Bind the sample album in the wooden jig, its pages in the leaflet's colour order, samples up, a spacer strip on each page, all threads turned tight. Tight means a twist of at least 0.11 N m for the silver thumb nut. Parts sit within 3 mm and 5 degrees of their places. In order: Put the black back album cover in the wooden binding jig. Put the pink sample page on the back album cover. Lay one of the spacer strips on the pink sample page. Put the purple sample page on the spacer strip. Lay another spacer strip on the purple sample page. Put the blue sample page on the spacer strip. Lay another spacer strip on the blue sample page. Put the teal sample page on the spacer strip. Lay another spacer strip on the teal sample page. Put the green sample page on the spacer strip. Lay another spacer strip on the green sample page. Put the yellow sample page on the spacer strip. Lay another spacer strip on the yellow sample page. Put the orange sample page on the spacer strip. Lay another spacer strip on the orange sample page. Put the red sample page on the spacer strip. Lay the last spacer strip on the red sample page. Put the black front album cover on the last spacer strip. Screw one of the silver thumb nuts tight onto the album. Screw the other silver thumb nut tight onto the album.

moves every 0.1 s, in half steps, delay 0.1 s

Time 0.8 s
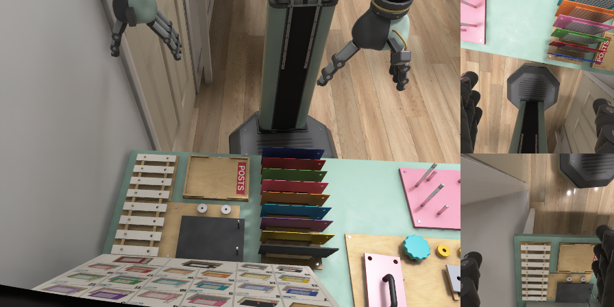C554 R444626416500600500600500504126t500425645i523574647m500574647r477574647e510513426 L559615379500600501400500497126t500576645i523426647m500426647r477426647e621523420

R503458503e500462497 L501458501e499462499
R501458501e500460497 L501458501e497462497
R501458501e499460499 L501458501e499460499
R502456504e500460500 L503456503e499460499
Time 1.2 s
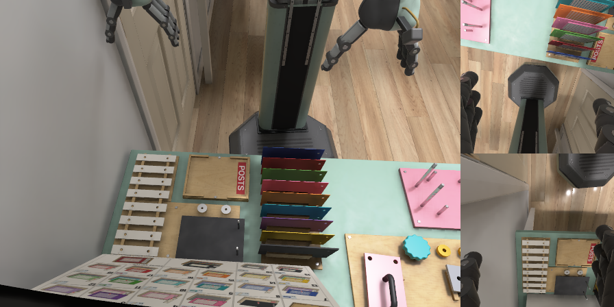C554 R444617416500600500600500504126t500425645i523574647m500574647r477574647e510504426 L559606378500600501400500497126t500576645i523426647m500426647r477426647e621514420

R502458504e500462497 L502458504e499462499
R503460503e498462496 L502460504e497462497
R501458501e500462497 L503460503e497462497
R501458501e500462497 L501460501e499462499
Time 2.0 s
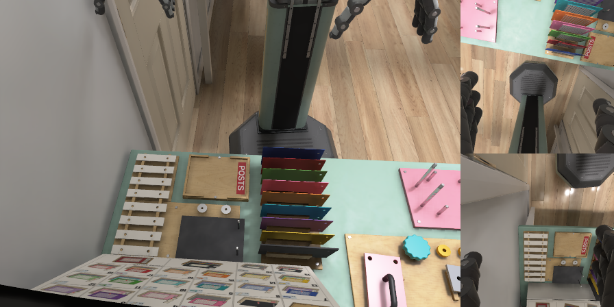C554 R444599417500600500600500504126t500425645i523574647m500574647r477574647e510486426 L559588378500600501400500497126t500576645i523426647m500426647r477426647e621496420

R503460503e500464497 L503462503e497464497
R501458501e500462497 L503458503e499462499
R501460501e498462496 L503460503e499462499
R503458503e500460497 L503458503e499462499
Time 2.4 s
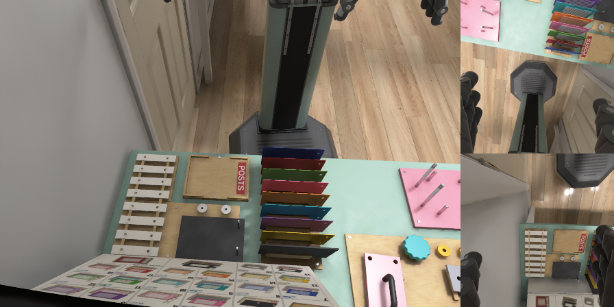C554 R444590416500600500600500504126t500425645i523574647m500574647r477574647e510478426 L559579378500600501400500497126t500576645i523426647m500426647r477426647e621488420

R503458503e499460499 L503458503e497462497
R502462504e497462494 L503462503e498464496
R502472504e493466490 L503472503e498468493
R501484501e496480493 L501484501e497482494
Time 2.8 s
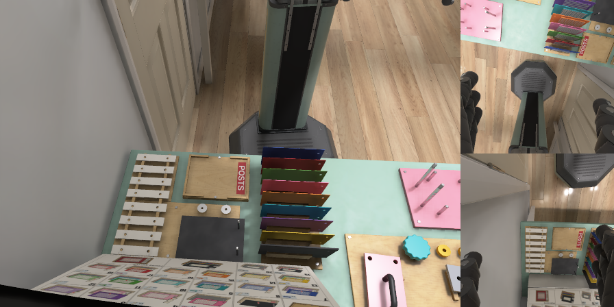C554 R444582417500600500600500504126t500425645i523574647m500574647r477574647e509469425 L559572378500600501400500497126t500576645i523426647m500426647r477426647e622479419

R501492501
hold
hold
hold
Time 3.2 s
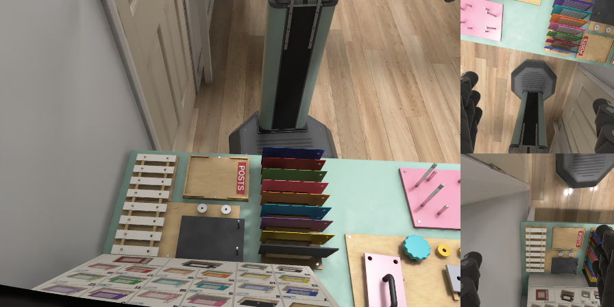C554 R443582416500600500600500504126t500425645i523574647m500574647r477574647e509469425 L559571378500600501400500497126t500576645i523426647m500426647r477426647e621479419

hold
R505506491497494503500
R508518477493488507500
R513534457488478513500
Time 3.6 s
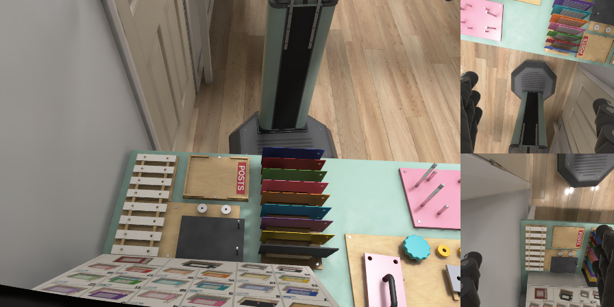C554 R444584414497600498600503508126t500425645i523574647m500574647r477574647e511470424 L559571378500600501400500497126t500576645i523426647m500426647r477426647e621479419

R518548440481466517500
R521560426477460522500
R522568416474456525500e523550456
R523570415472452523500 L502498504
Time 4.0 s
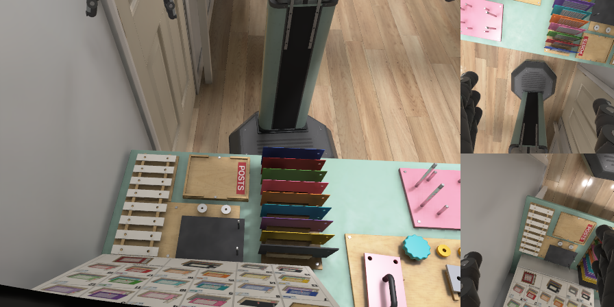C554 R448597397485597480591521535126t500425645i523574647m500574647r477574647e516479416 L559571378500600501400500497126t500576645i523426647m500426647r477426647e621478419

R522570416471452525500
R520572415472452526500
R520572412472452526500
R522572410471452525500
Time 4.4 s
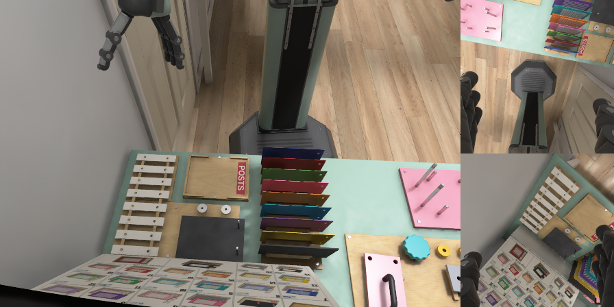C554 R452613377480587455568545557126t500425645i523574647m500574647r477574647e518495405 L559571378500600501400500497126t500576645i523426647m500426647r477426647e621478419

R520572412471454525500e492592456
R519572413471454525500
R519570413472452523500
R518572415474452525500
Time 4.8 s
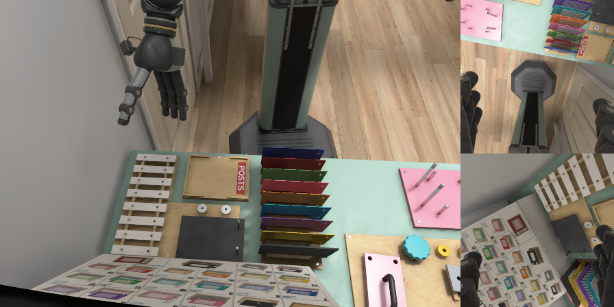C554 R456629357486572432536567565126t500425645i523574647m500574647r477574647e516516396 L559571378500600501400500497126t500576645i523426647m500426647r477426647e621478419

R516572413472454526500
R516568413471454525500
R518564415472452526500
R518550426474452528500
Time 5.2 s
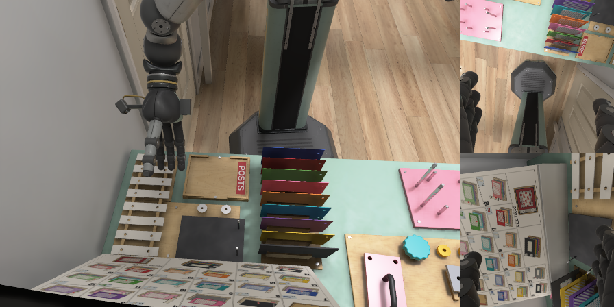C554 R460644337501556417499583556126t500425645i523574647m500574647r477574647e512542393 L559571378500600501400500497126t500576645i523426647m500426647r477426647e622478419

R517532436474454530500
R516508449474454533500
R516488460475454535500
R518470476478456535500
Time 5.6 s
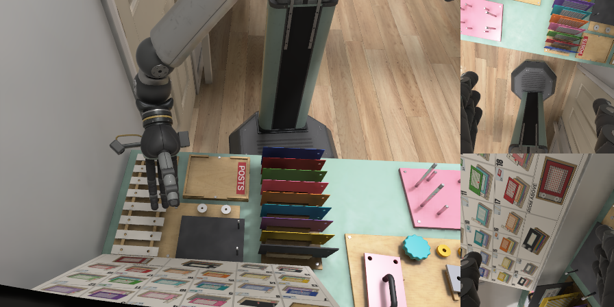C554 R464647325520543412462587533126t500425645i523574647m500574647r477574647e511560396 L559571378500600501400500497126t500576645i523426647m500426647r477426647e622478419

R519456483477456536500
R519450485477456536500
R517448488477456536500
R518446490478456537500
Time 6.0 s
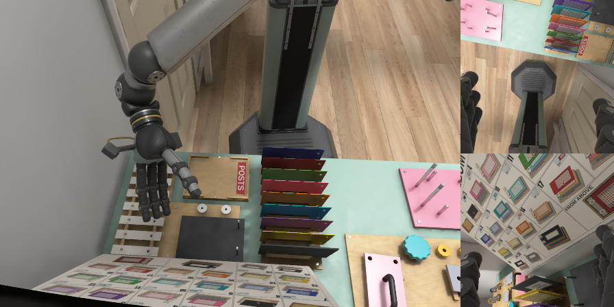C554 R469637321539536416434575501126t500425645i523574647m500574647r477574647e515570401 L559571378500600501400500497126t500576645i523426647m500426647r477426647e621478419

R518446490478458537500
R518452492480458536500
R520460499481456537500
R520474511485456539500
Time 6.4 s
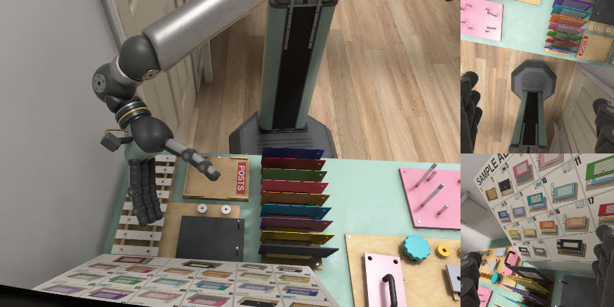C554 R473628320555539426421551467126t500425645i523574647m500574647r477574647e515577404 L559571378500600501400500497126t500576645i523426647m500426647r477426647e621478419

R520486522490458543500
R521502536494460544500
R525516546498460542500
R527528553503462544500
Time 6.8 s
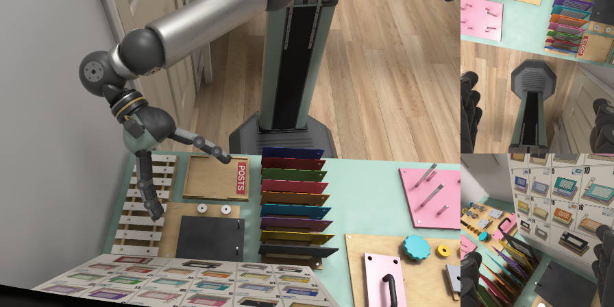C554 R478629327561555443423523440126t500425645i523574647m500574647r477574647e515588411 L559571378500600501400500497126t500576645i523426647m500426647r477426647e621478419

R527534559504462545500
R527536562504462545500
R528536560503464547500
R527536559504464548500
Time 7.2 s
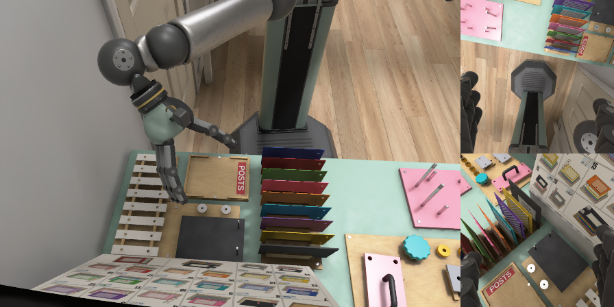C554 R483637340550577462439500420126t500425645i523574647m500574647r477574647e518602426 L559571378500600501400500497126t500576645i523426647m500426647r477426647e621478419

R527536562505462547500e482560580
R527538562505462547500e472558584
R528538560504462545500e468552586
R525534555505466541500
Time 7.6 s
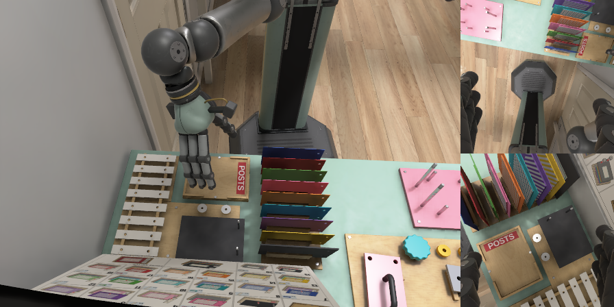C554 R489646354528593476467486407126t500425645i523574647m500574647r477574647e513615445 L559571378500600501400500497126t500576645i523426647m500426647r477426647e621478419

R524530550504470537500
R518522536502478527500
R512512522502488516500
R506504511500494506500
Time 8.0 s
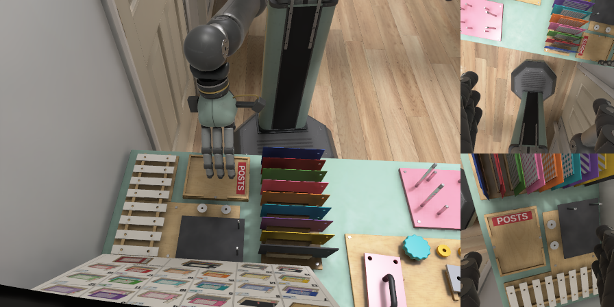C554 R492652362510598482487483402126t500425645i523574647m500574647r477574647e505620457 L559571378500600501400500497126t500576645i523426647m500426647r477426647e621478419

hold
hold
hold
hold
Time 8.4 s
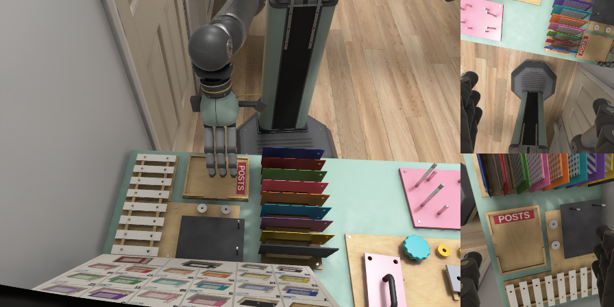C554 R492652362511598482488483402126t500425645i523574647m500574647r477574647e505620458 L559571378500600501400500497126t500576645i523426647m500426647r477426647e621478419

hold
hold
R502496504
hold
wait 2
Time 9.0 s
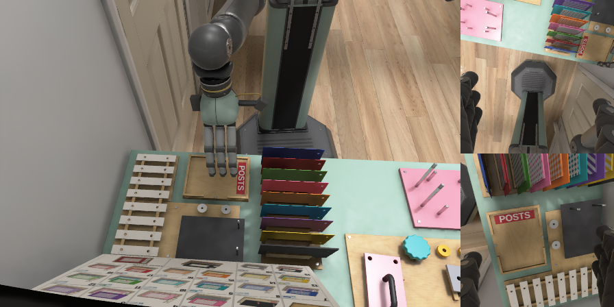C554 R492652362511598482488483402126t500425645i523574647m500574647r477574647e505620458 L559571378500600501400500497126t500576645i523426647m500426647r477426647e621478419

B502500498
B509500493
B518499487
B527499480
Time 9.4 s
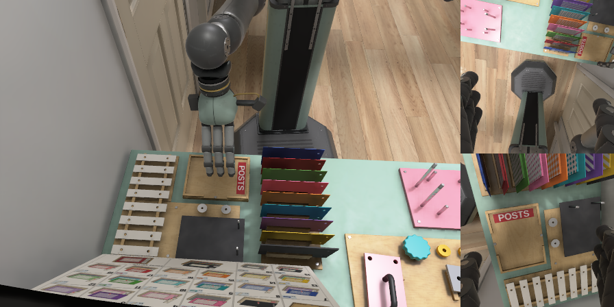C554 R490651361510598481486483403126t500425645i523574647m500574647r477574647e504620455 L557570376500600500400500499126t500576645i523426647m500426647r477426647e620479414

B535498473
B543497468
B547497465
B550497462
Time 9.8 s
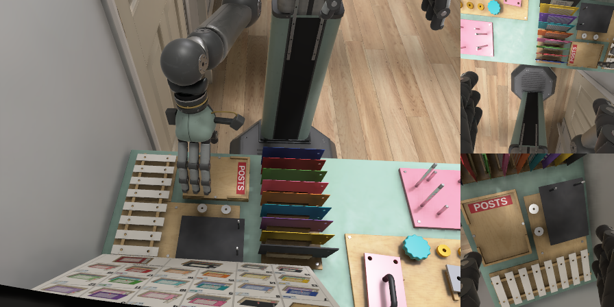C554 R476652349508598481477483404126t500425645i523574647m500574647r477574647e500620442 L545571357500600501400500508126t500576645i523426647m500426647r477426647e611479390

B551497461
B550497462
B548497464
B543497467
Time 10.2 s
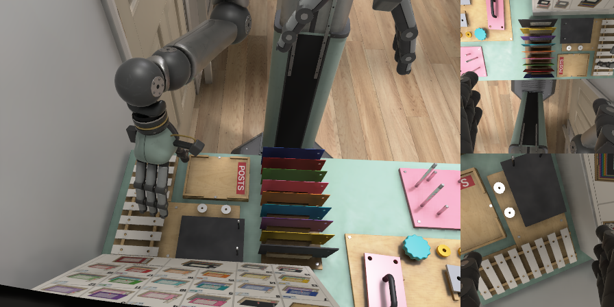C554 R458652337506598480466483407126t500425645i523574647m500574647r477574647e493620427 L527571337501600501402500519126t500576645i523426647m500426647r477426647e597478363

B538498471
B530499477
B522499483
B512499491
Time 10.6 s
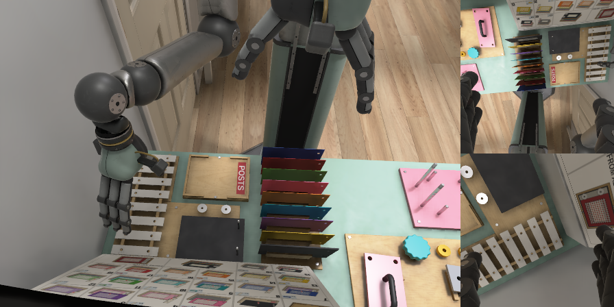C554 R446652331505598480459484410126t500425645i523574647m500574647r477574647e487620419 L515571326501600501404501527126t500576645i523426647m500426647r477426647e587478347

hold
hold
hold
hold
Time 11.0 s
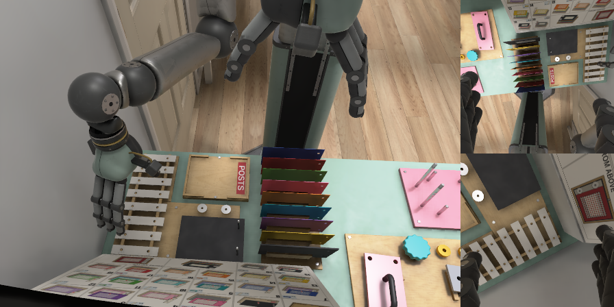C554 R446651331505598479459483410126t500425645i523574647m500574647r477574647e487620418 L514571327501600500404500527126t500576645i523426647m500426647r477426647e586478346

hold
hold
hold
hold
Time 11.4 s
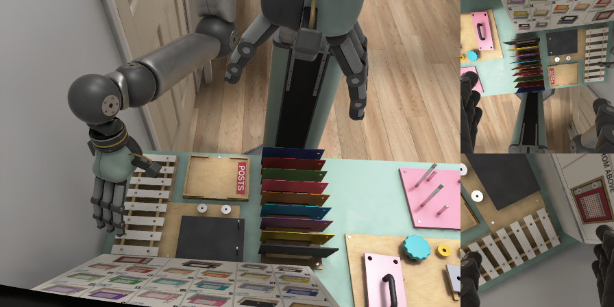C554 R445652330505598480459483410126t500425645i523574647m500574647r477574647e487620418 L514571325501600501404500527126t500576645i523426647m500426647r477426647e586479345

hold
hold
R513502504501498501500t500503500i500497500m500497500r500497500 L504512504500498500500t500497500i500503500m500503500r500503500
R528508505504494501500t500503501i500498500m500498500r500498500 L507528507501492499500t500494500i500506500m500506500r500506500
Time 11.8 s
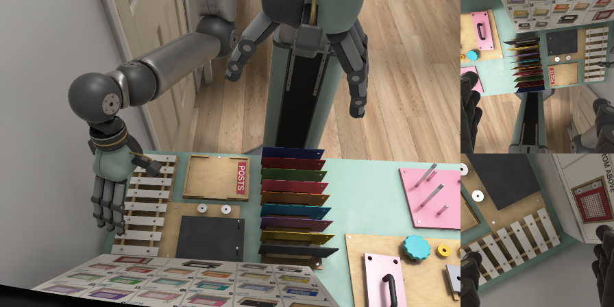C554 R446652331504598480459483410126t500425645i523573647m500573647r477573647e487620418 L514572326501600501404500527126t500575645i523427647m500427647r477427647e586479345

R551518510506488503500t500511504i500495502m500495502r500495502 L516552512501478499500t500491500i500509500m500509500r500509500
R571524515507482504500t500501500i500499500m500499500r500499500 L522574518501464499500t500489500i500510500m500510500r500510500
R591530520511478505500t500505502i500497501m500497501r500497501 L526592525503454497500t500490500i500511500m500511500r500511500
R602536520514478505500t500496498i500501499m500501499r500501499 L528598526503446497500t500492500i500511500m500511500r500511500
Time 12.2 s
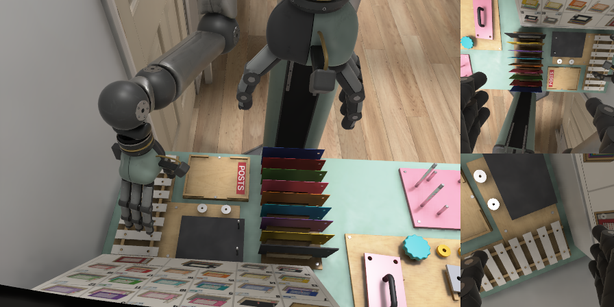C554 R461657334503599487471488405121t500430647i523570648m500570648r477570648e488622425 L518588329502600503400502502108t500564645i523438647m500438647r477438647e587488338

R602544520513478504500t500500499i500501500m500501500r500501500 L528600526503442497500t500494500i500511500m500511500r500511500
R600548520513476504500t500507502i500497501m500497501r500497501 L528604526503440497500t500494500i500511500m500511500r500511500e501568465
R584550516510480504500t500498499i500501499m500501499r500501499 L526602525501438496500t500494500i500511500m500511500r500511500
R568552515509484503500t500503501i500498500m500498500r500498500 L526602528503436494500t500493500i500511500m500511500r500511500
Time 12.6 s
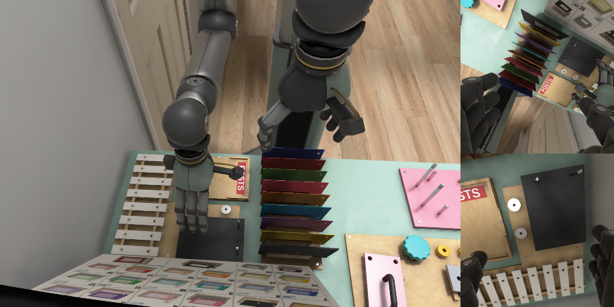C554 R482668338500600497488497401118t500433647i523569648m500569648r477568648e487623430 L524611335503600506410506457088t500557646i523451647m500451647r477451647e587503329

R544540512506490500500t500495498i500502499m500502499r500502499 L526600528503434497500t500492499i500512500m500512500r500512500
R527524506503494500500 L528600526503432497500t500491499i500512500m500512500r500512500
R513510504 L529602525501430496500t500490500i500512500m500512500r500512500
R504500501 L525598523501430496500t500490500i500512500m500512500r500512500
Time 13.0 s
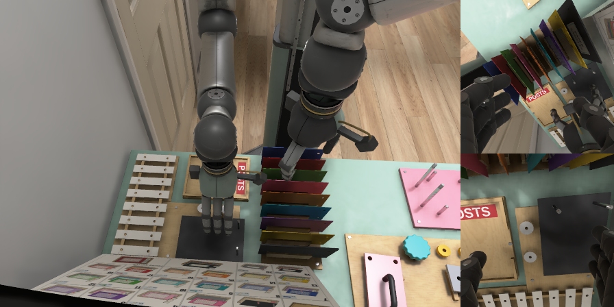C554 R488675340500600500493500400123t500429646i523570647m500570647r477570647e487623430 L529633340503599510442510419067t500549645i523465647m500465647r477465647e590522324

L523596525501430496500t500490500i500512500m500512500r500512500e514582488
L522584521501436496500t500490500i500512500m500512500r500512500e513570493
L517558517500450497500t500489500i500512500m500512500r500512500e511552497
L510534512500466497500t500489500i500506500m500506500r500506500
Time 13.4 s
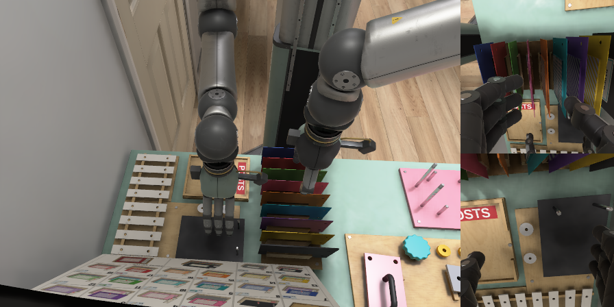C554 R488675340500600500493500400124t500428645i523570647m500570647r477570647e487623430 L534651345501599512486512402042t500538645i523478647m500478647r477478647e592537322

L504514507500484500500t500488500i500506500m500506500r500506500
L501502501500494500500t500487500
Lt500487500
Lt500496499
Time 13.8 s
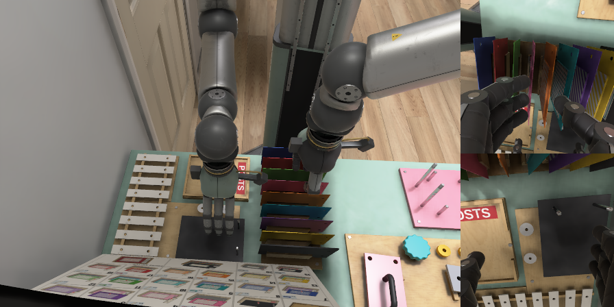C554 R488675340500600500493500400124t500428645i523570647m500570647r477570647e487623430 L534653345501599512494512401024t500525645i523484647m500484647r477484647e593539322

L500498503t500493497i500505498m500505498r500504498
Lt500498500i500501500m500501500r500501500
Lt500496500
L500496506
Lt500499500i500500499m500500499r500501500
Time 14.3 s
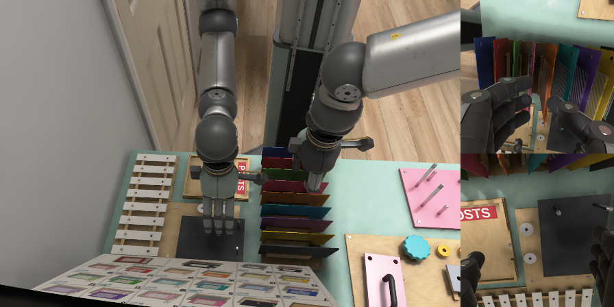C554 R488675340500600500493500400124t500428645i523570647m500570647r477570647e487623430 L534653345501599512494512401017t500520645i523485647m500485647r477485647e593539322

L500498503t500493497i500504498m500504498r500504498
Lt500498501i500499500m500499500r500499500
Lt500499501
R502502507
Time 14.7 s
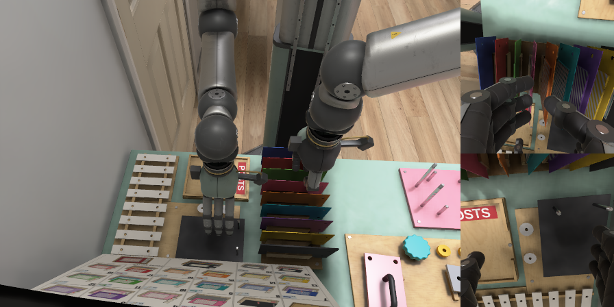C554 R488675340500600500493500400124t500428645i523570647m500570647r477570647e487623430 L534653345501599512494512401012t500516644i523487646m500487646r477486646e593539322

R505508515 Lr500499500
R509518525
R512530534500498500500
R512534534
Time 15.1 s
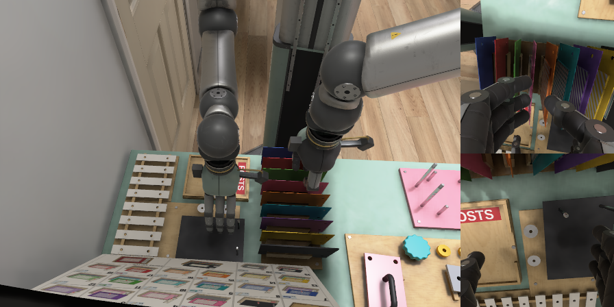C554 R490678344500600500494500400124t500428645i523570647m500570647r477570647e487623435 L534653345501599512494512401015t500517645i523485647m500485647r477485646e593539322

R512530528
R510518521
R512508522
R507500510
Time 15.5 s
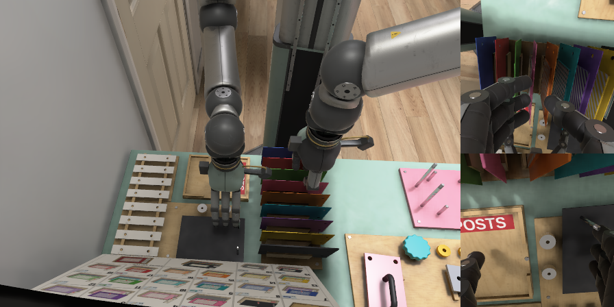C554 R492683349500600500494500400124t500428645i523571647m500570647r477570647e487623440 L534653345501599512494512401015t500517645i523485647m500485647r477485646e593539322

R497496489
R485498461500498500500
R476500433499494499500
R471502414500492497500
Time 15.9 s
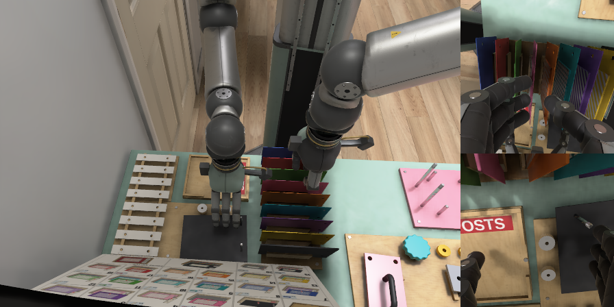C554 R491683344500600500495500400124t500428645i523571647m500570647r477570647e487623432 L534653346501599512494512401015t500517645i523485647m500485647r477485646e593539322

R471504409500492497500
R477508431
R488516464
R497518494
